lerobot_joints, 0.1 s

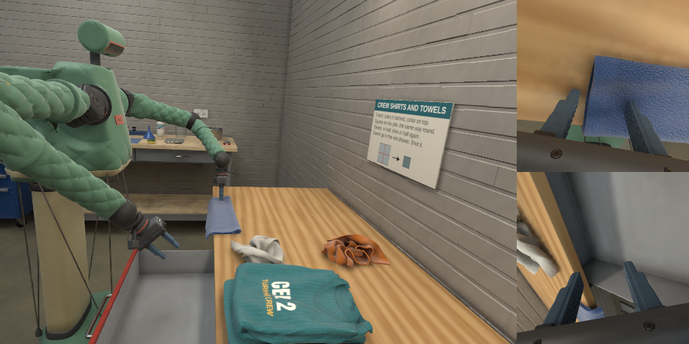R joints 23 99 -81 138 -20 -30 17, 413 -465 846, 66 17 -73, -74 0 -67, 50. L joints 72 52 -101 118 70 -66 70, 611 178 817, 0 -13 -99, 0 -99 13, 55. Torso joints 753. Base. Camera 542 -1461 1387, 16 96 -24, 99 -14 7
{"right_j1.pos": 23.5, "right_j2.pos": 99.5, "right_j3.pos": -80.8, "right_j4.pos": 138.0, "right_j5.pos": -19.6, "right_j6.pos": -30.3, "right_j7.pos": 16.8, "right_grip.pos": 45, "left_j1.pos": 72.2, "left_j2.pos": 51.6, "left_j3.pos": -101.5, "left_j4.pos": 117.7, "left_j5.pos": 69.8, "left_j6.pos": -65.8, "left_j7.pos": 69.7, "left_grip.pos": 50, "t1.pos": 752.7, "forward.pos": 0.0, "left.pos": 0.0, "turn_left.pos": 0.0}

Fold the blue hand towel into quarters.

{"right_j1.pos": 23.5, "right_j2.pos": 99.5, "right_j3.pos": -80.8, "right_j4.pos": 138.0, "right_j5.pos": -19.7, "right_j6.pos": -30.3, "right_j7.pos": 16.8, "right_grip.pos": 45, "left_j1.pos": 72.0, "left_j2.pos": 51.5, "left_j3.pos": -101.4, "left_j4.pos": 117.6, "left_j5.pos": 69.9, "left_j6.pos": -65.5, "left_j7.pos": 69.8, "left_grip.pos": 50, "t1.pos": 752.7, "forward.pos": 0.0, "left.pos": 0.0, "turn_left.pos": 0.0}
